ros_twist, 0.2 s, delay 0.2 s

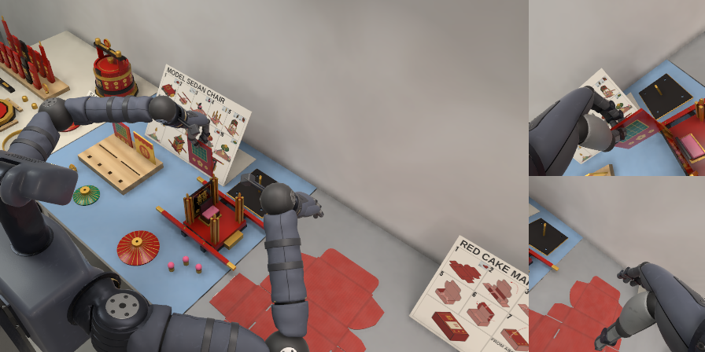R 540 -300 371, 0 0 -100, 100 0 0, 96, tips 15 -12 123, 21 106 124, 4 106 125, -13 107 122, -28 104 102. L 637 130 307, 4 0 -100, -100 2 -5, 1, tips 15 -37 124, 24 -53 126, 6 -52 125, -10 -43 56, -22 -41 51. Camera -124 -687 1353, 55 41 -73, 64 -77 6

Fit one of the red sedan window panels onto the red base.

right_twist: {linear: {x: 0.000, y: 0.000, z: 0.000}, angular: {x: 0.00, y: 0.00, z: 0.00}}
right_gripper: {position: 0.096}
right_thumb: {thumb_x: 0.000, thumb_y: 0.000, thumb_z: 0.000}
right_index: {index_x: 0.000, index_y: 0.000, index_z: 0.000}
right_middle: {middle_x: 0.000, middle_y: 0.000, middle_z: 0.000}
right_ring: {ring_x: 0.000, ring_y: 0.000, ring_z: 0.000}
right_little: {little_x: 0.000, little_y: 0.000, little_z: 0.000}
left_twist: {linear: {x: 0.036, y: -0.174, z: -0.016}, angular: {x: -0.01, y: -0.03, z: 0.00}}
left_gripper: {position: 0.000}
left_thumb: {thumb_x: 0.000, thumb_y: 0.000, thumb_z: 0.000}
left_index: {index_x: 0.000, index_y: 0.000, index_z: 0.000}
left_middle: {middle_x: 0.000, middle_y: 0.000, middle_z: 0.000}
left_ring: {ring_x: 0.000, ring_y: 0.000, ring_z: 0.000}
left_little: {little_x: 0.000, little_y: 0.000, little_z: 0.000}
